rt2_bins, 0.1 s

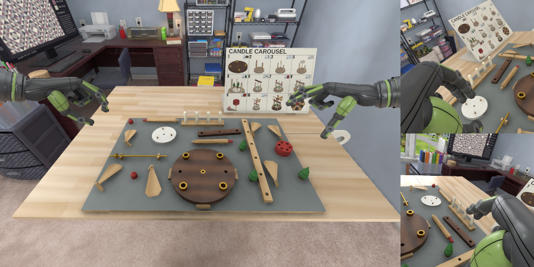R 471 -281 231, -2 55 -84, 71 59 37, 96, tips 15 -12 123, 24 105 124, 6 106 125, -10 40 66, -21 39 60. L 470 270 243, 1 -48 -87, -78 54 -31, 32, tips 15 -23 124, 24 -70 125, 6 -71 125, -10 -40 65, -21 -39 59. Base. Head 0 42. Camera 106 0 502, 74 0 -67, 0 -100 0

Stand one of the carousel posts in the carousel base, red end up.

0 128 128 128 128 128 128 0 128 128 128 128 128 128 128 128 128 128 128 128 128 128 128 127 127 126 125 127 123 162 128 128 128 128 128 128 128 128 128 128 128 128 128 128 128 128 128 128 128 128
